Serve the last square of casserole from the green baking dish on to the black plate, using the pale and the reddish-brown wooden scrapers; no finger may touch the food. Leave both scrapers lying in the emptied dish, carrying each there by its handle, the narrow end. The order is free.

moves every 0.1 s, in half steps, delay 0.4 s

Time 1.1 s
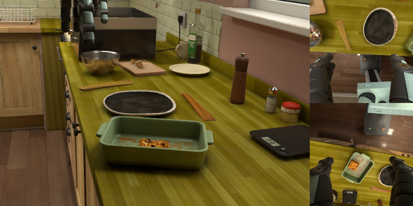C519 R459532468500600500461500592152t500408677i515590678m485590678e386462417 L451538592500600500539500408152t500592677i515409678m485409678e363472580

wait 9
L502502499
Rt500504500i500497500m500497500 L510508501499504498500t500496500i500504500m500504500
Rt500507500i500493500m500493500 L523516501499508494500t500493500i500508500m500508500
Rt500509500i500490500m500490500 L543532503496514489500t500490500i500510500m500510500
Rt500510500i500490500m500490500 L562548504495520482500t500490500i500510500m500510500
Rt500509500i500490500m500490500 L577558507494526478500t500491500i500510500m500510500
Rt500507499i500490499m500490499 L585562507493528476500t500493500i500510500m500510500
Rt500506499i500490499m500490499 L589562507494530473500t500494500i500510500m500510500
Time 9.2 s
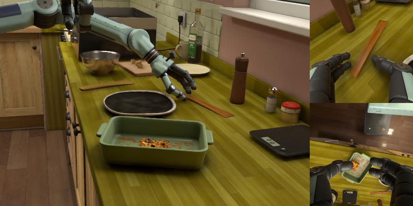C519 R459532468500600500461500592040t500468658i515530660m485530660e386462417 L536610600572567481462515409059t500540676i515459678m485459678e401540604

L498506513504514495500t500496500i500505500m500505500
L498506513504512495500t500495500i500506500m500506500
L497506511504510495500t500492500i500508500m500508500
L497506511504508495500t500491501i500505500m500505500
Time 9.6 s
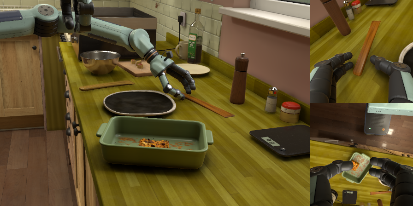C519 R459532468500600500461500592040t500468658i515530660m485530660e386462417 L534610602570564469446519418046t500535676i515466678m485466678e400548606

L495504512505506497500t500496501i500505500m500505500
L494504510t500497500i500504500m500504500
L495504507504502500500t500498499i500503499
Lt500494498i500505499m500505499
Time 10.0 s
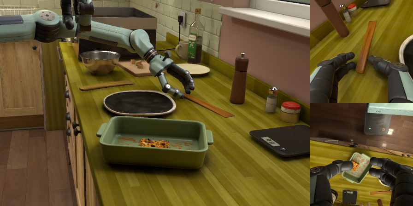C519 R459532468500600500461500592040t500468658i515530660m485530660e386462417 L534610604570562464440522423033t500529676i515473678m485473678e401552606

Lt500492497i500506498m500507498
L499504503
Lt500494498i500504499m500508497
Li500502500
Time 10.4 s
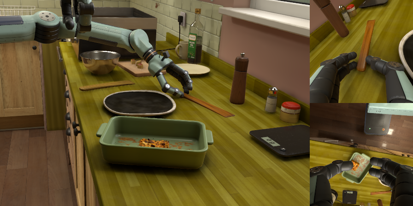C519 R459532468500600500461500592040t500468658i515530660m485530660e386462417 L533610606570561463439524425024t500523676i515478678m485477678e400553607

L499504503500500500500t500497500m500507498
L494504506t500498500i500499500
L490504510500498500500t500499500m500505498
L479504519501496502500t500500501i500497501m500504499
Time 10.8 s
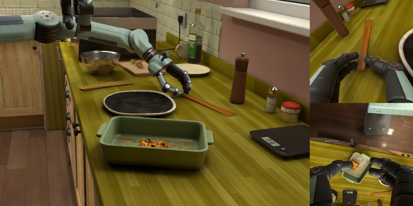C519 R459532468500600500461500592040t500468658i515530660m485530660e386462417 L533610606570562463438525425016t500519675i515484676m485478678e400553607

L469504527501494502500t500501501i500497501m500503499
L457502534501490502500t500501500e451472555
L450502537501488502500t500501500i500498501m500502500
L443502537501486502500i500498501
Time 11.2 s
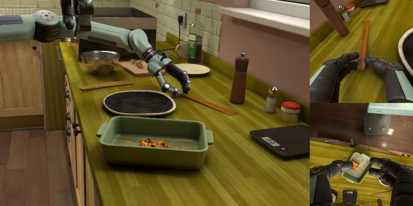C519 R459532468500600500461500592040t500468658i515530660m485530660e386462417 L532610607570561463439525425015t500519675i515485676m485478678e399552608

L438502533501484502500i500499500
L433502528499482503500m500503499
L431502525500480504500m500502499
L430502519502476503500
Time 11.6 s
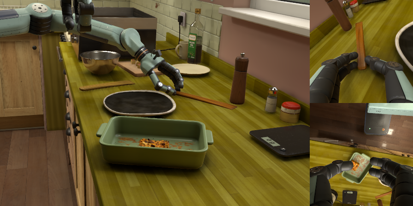C519 R459532468500600500461500592040t500468658i515530660m485530660e386462417 L524610613572562468444525421018t500521676i515482677m485478678e389546619

L428504511501474502500
L427504505499472503500t500499500i500501500m500502499
L428504499499472503500m500503499
L429504492499470503500
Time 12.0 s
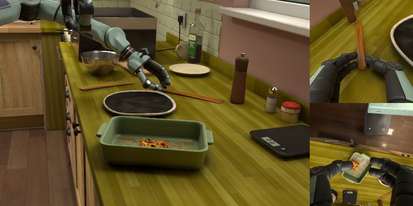C519 R459532468500600500461500592040t500468658i515530660m485530660e386462417 L511610620575563479454525415019t500521676i515481677m485479678e376533627

L429504488499468503500m500503500
L428504483499466503500
L428504479499466503500t500501500i500499500
L431504475499466503500m500503499
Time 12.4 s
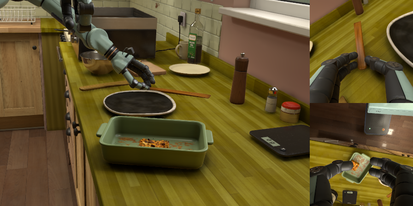C519 R459532468500600500461500592040t500468658i515530660m485530660e386462417 L495610622577563494473525407018t500520676i515482677m485479677e369514624

L435504470499466503500m500502499
L436504465501466502500
L437504462502468503500t500499500m500503499
L438504459499468503500t500498500i500501500
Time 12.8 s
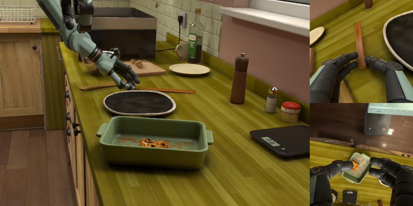C519 R459532468500600500461500592040t500468658i515530660m485530660e386462417 L480610619576563512495524403018t500521676i515482677m485478678e371497610

L440504456499468503500t500498500i500502500m500504499
L444504454499470503500t500501500i500500501m500501500
L446504453499472503500t500503501i500498501m500500501
L448504453499474503500
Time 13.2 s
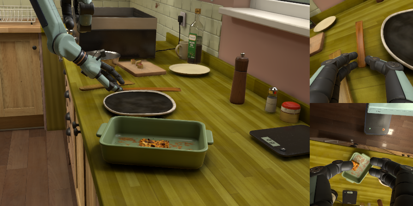C519 R459532468500600500461500592040t500468658i515530660m485530660e386462417 L468610614572563528516524404019t500521676i515481677m485478678e373488598

L451504454499476503500i500498500
L458504457501478502500
L464504461500482500500
L471504466498484501500
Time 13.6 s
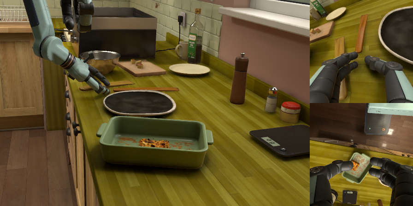C519 R459532468500600500461500592040t500468658i515530660m485530660e386462417 L453610604563564544538524411018t500521676i515481678m485479678e377484588

L477504472499488503500t500502500m500501499
L485504478499492503500m500502499
L491504484498494501500
Lt500502501
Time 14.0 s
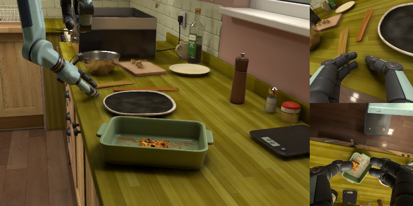C519 R459532468500600500461500592040t500468658i515530660m485530660e386462417 L444610596555564554552525418020t500521676i515479678m485478679e380482578

Lt500502501
hold
hold
L507502501500502500500t500507501i500496500m500496500
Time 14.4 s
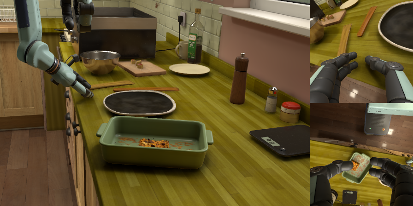C519 R459532468500600500461500592040t500468658i515530660m485530660e386462417 L440610592551564557557524422020t500522676i515479678m485479678e382482573

L516498507497506499500t500511501i500493500m500492500
L529492518496510498500t500516500i500490500m500488500
L540486526495516496500t500517500i500490500m500490500
L545484534495522496500t500508500
L544486542495526496500t500499500i500497500
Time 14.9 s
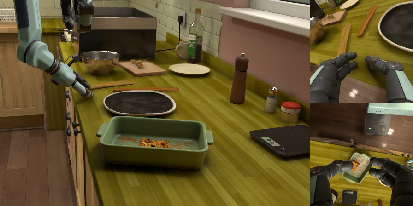C519 R459532468500600500461500592040t500468658i515530660m485530660e386462417 L440610592551564557557524421024t500524676i515477678m485478678e382482573

L544490549496532498500t500495500
L542494550497536499500
L544496549499538498500
L545498543499536498500
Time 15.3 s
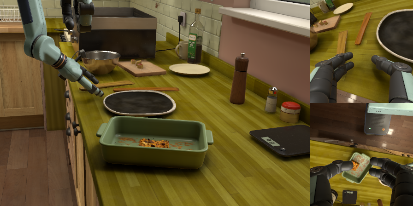C519 R459532468500600500461500592040t500468658i515530660m485530660e386462417 L448607598560564548547520414051t500540677i515467678m485467678e377481581

L547502535499530498500
L548506528500524500500
L548510519500520500500
L545510514500514500500
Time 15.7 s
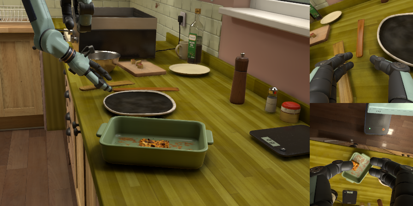C519 R459532468500600500461500592040t500468658i515530660m485530660e386462417 L458606608570564531525519405046t500535677i515467678m485466678e369482594

L536512507499508498500
L526512506499504498500
L515510503
L510504501
